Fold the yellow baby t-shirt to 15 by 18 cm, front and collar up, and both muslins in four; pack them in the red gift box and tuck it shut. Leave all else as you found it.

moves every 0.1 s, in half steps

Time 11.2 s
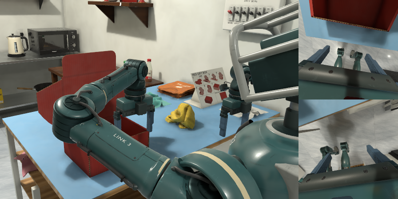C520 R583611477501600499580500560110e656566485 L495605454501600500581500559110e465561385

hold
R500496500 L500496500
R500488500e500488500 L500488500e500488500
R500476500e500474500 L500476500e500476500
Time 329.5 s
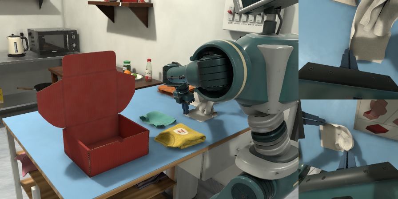C520 R593620606486599490539515591002e671556588 L558642596524595518562499422002e528568515

R505488496 L497466491501502498500
R506484494 L496458488
R509482494499500502500 L494454487500504500500
R509482494 L496454485
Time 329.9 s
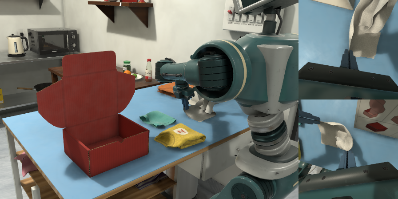C520 R594618605486599490539515591002e673555587 L557635594525595519561500421002e520564514

R508480491 L495454482500504500500
R509480489 L496456481500504500500e467468488
R511480491498500499500 L496458478500504500500
R509478489 L496458478499506502500
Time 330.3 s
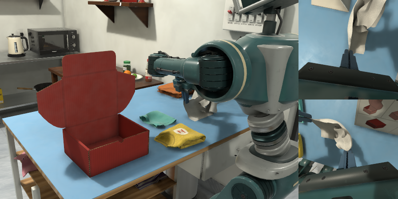C520 R597613603486598489540516591002e676553586 L556623589525595519559500419002e513557511

R509476489 L495458475499506502500
R512478489 L497458472502504501500
R512478486 L497460472502506501500
R511476488 L499460473499506502500
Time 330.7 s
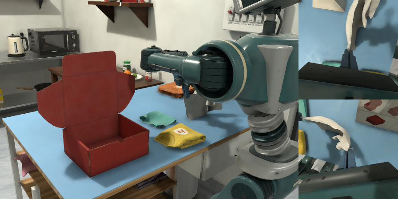C520 R599608600486598489539516591002e679552585 L555614584524595518555502417002e506552507

R512476489 L500460474499506502500
R512478489 L500460474501506503500e480470487
R513478487 L502460472501506503500e484466487
R512478489 L500462474499506502500
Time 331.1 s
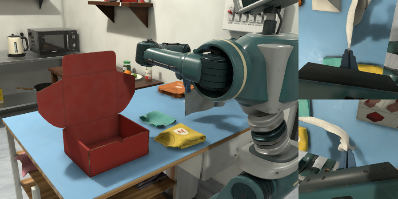C520 R602602598486598489540516591002e682550583 L555605578523596518551503414002e502545504

R511482491 L502470479499506502500
R508486496 L501478484499504502500
R504494498 L501488491
hold
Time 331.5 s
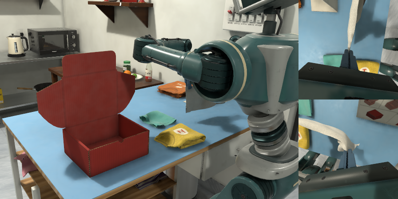C520 R604599596486598489539516591002e683550582 L555600574523596516549503413002e500542503

hold
hold
hold
L500500500
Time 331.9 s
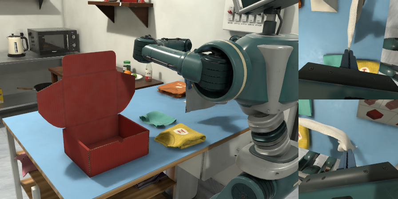C520 R604599596486598489539516590002e683550582 L555600574523596516549503413002e500542503

R503500499 L498500499
R506500502 L494500498
R508500503 L492500497
R507500504 L493500496
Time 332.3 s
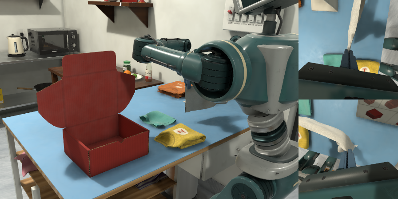C520 R605599597486598489539516590002e684550582 L554600574523596516549503413002e500542502

R507500504 L492500497
R509500504 L491500496
R509500504 L491500496
R498500499 L502500501
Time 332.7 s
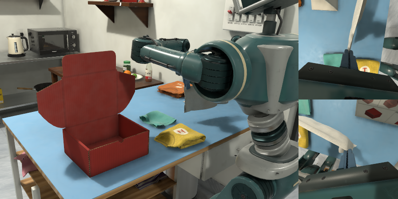C520 R606600597485598489539516591002e685549581 L553600573523596517549503413002e498542501

R496500499
hold
hold
hold
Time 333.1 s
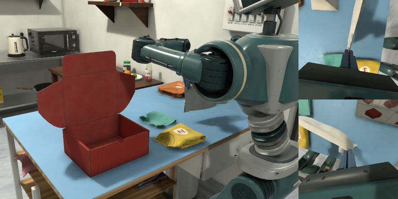C520 R605600597486598489539516591002e684550581 L553600573523596516549503413002e499542502

hold
hold
hold
hold
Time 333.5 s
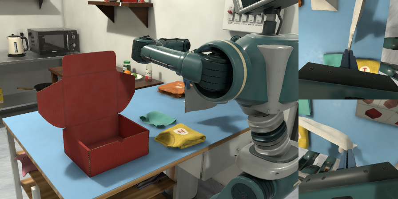C520 R605600597486598489539516591002e684550581 L553600573523596516549503413002e499542502

hold
hold
hold
hold
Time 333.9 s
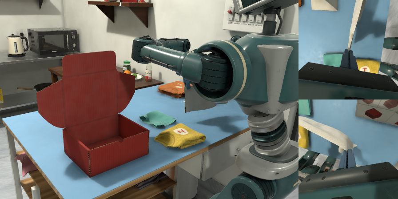C520 R605600597486598489539516591002e684550581 L553600573523596516549503413002e499542502

hold
hold
hold
R500498493503500499500 L497500505500506500500
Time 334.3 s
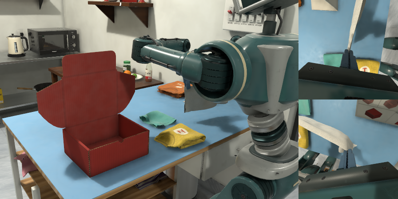C520 R605600597486598489539516591002e684550581 L553600573523596516549503413002e499542502

R500498486504500498500 L493500510497512501500
R503500478507500497500 L489500512496520499500
R502500472508500496500 L487498516497524498500
R499500468508502496500 L489498517498526499500
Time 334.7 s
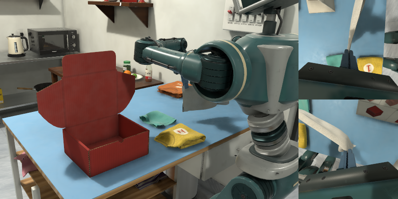C520 R606599593488599493540512591002e685549581 L552600576525596512538501408002e501544504

R498500467507502497500 L489500517497526501500
R498500467507500497500 L491500518496526499500
R498500470506500494500 L491498518496526499500
R497500469503496495500 L490500515499526502500
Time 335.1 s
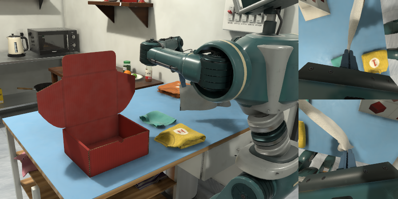C520 R605599585491600499541504591002e685549581 L549599580527596503517498401002e507546508

R495500468502492494500 L492500516501526506500
R493500467502490494500 L495500518501526506500
R492500468502490494500 L497498519501526506500
R492502468500492493500 L498500518500526507500
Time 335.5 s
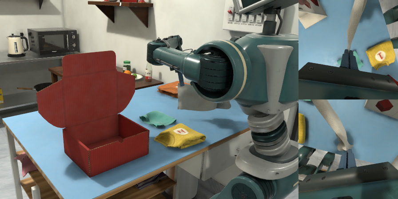C520 R604599578496600500535501594002e681550584 L548600584524597498496499400002e513546512

R490502467500492493500 L498500518500524507500
R491500475501492496500 L500500514499518504500
R495500482499494497500 L501500510501514503500
hold
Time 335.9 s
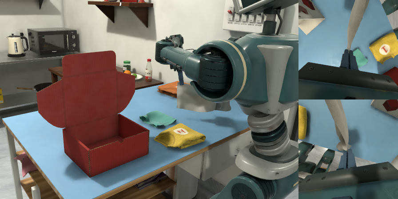C520 R602599573500600501530500595002e676551587 L547600587520598495481498402002e521546516

R499500497
hold
hold
hold
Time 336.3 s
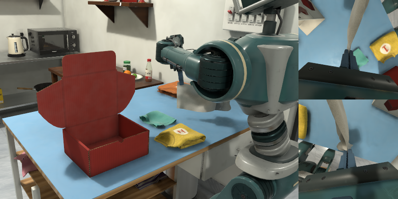C520 R602599572500600500530500596002e676551587 L547600587520598495481499402002e521546516

hold
hold
hold
hold
hold
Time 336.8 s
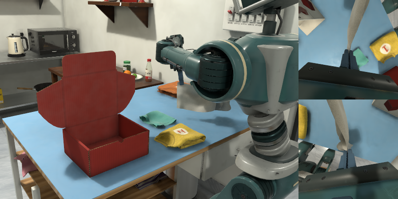C520 R602599572500600500530500596002e676551587 L548600587520598495481499402002e521546516

R504500501 L503500492501496498500
R511500502 L507500483501490498500e468490483
R517500504498502499500 L509500472502484497500e453490476
R521500504499504497500 L512500464502480497500e446496469
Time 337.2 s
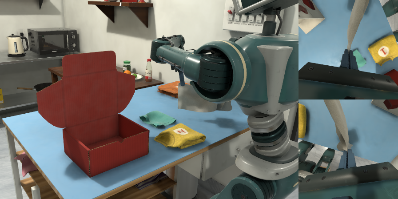C520 R605600573500600500530500595002e678551585 L549600583521598497488500401002e514544513

R520500506499502497500 L514500461502478497500e447498465
R518502505497502498500 L515500459503476495500e452498468
R518502505 L517502461503476495500e458498470
R517500507498502499500 L515502462502478497500e464502471
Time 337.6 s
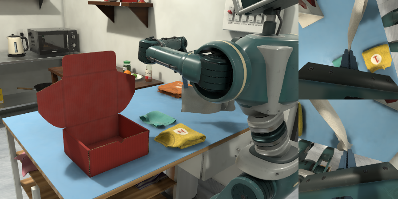C520 R608600574501600498532501595002e682550583 L552600576524597503504503400002e504544506

R514502507499502497500 L518502462502478497500e471498476
R512504508499504497500 L519502460499478497500e473494475
R512506508498504499500 L522504457498478499500
R512506508498504499500 L524506456498478499500
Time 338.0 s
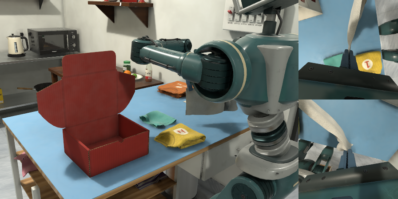C520 R612601575503600497535502594002e685550581 L556600566524597509523503403002e498543500

R512508508498504499500 L524510456498478499500
R510510507497504498500 L522512459498478499500
R508512506 L517512471498478499500
R507514507499502497500 L511512483497480498500
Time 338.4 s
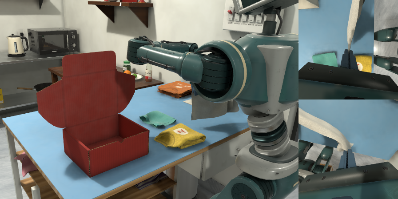C520 R614603577504600495537503593002e687550580 L561603557523597512539502408002e495543497

R500516514499504497500 L502516497497486498500
R493518522497502498500 L495520511497492498500
R487522530497502498500 L489524524497496498500
R483526537497502498500 L487526530497498498500
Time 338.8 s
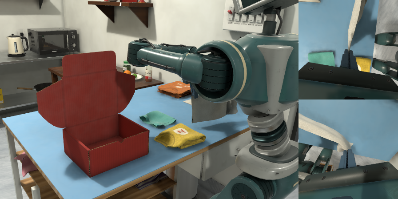C520 R613607582506600493539504592002e684551581 L560607559524597511546499411002e495545498

R481526536 L487526530497498498500
R483526532498502499500 L486526529497498498500e509510508
R486528529498502499500 L487528527498500496500
R487530527498502499500 L487528527
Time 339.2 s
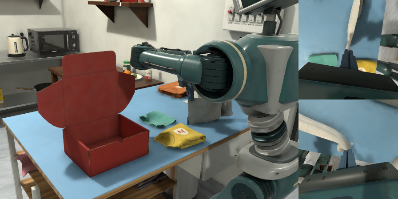C520 R609613589507599491541506591002e679554584 L558613565526596509547495412002e498549501

R487530527498500496500 L488530526498500499500
R488530526498500496500e475506512 L487532527497500498500
R488532526498502499500e479504510 L487532527497500498500
R488532526498502499500 L488532526498500499500
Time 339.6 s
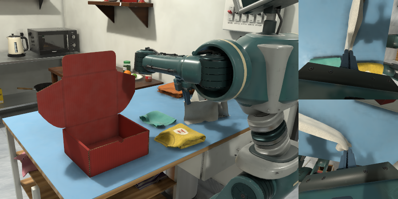C520 R606620595509599489541507591002e674555587 L555620571528596506547492412002e502554504

R489532524 L488532526498500499500
R487532523498500499500 L488532526497500498500
R489534524497502498500 L489532524497500498500
R489534524 L490532522497500498500
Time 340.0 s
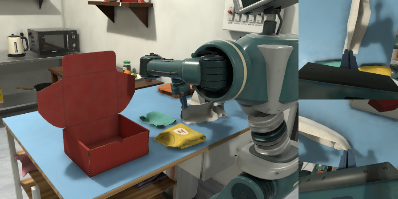C520 R604626600510599487542508590002e669559589 L553626576529596504546490412002e507560507

R490534522498502499500 L490534522497500498500
R491534521 L488534521
R490536519498500499500 L490536519498502499500
R491534518497500498500 L491534521497502498500
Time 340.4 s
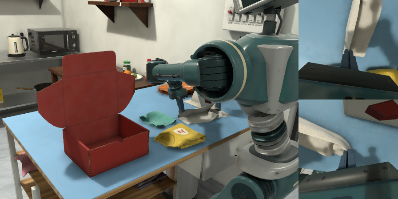C520 R601635605511598485543509590002e663562590 L550635582531595502545487412002e513565510

R492526512e475492509 L494530516
R496518507e477468513 L496522509
Re487474508 L497510505500500500500
hold
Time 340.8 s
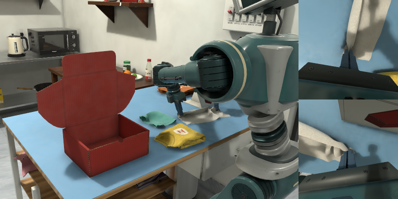C520 R600639607512598484543509590002e659559592 L549640584532595500545485412002e519568512

L500500500
hold
hold
R497496505503500499500 L497494505502498501500
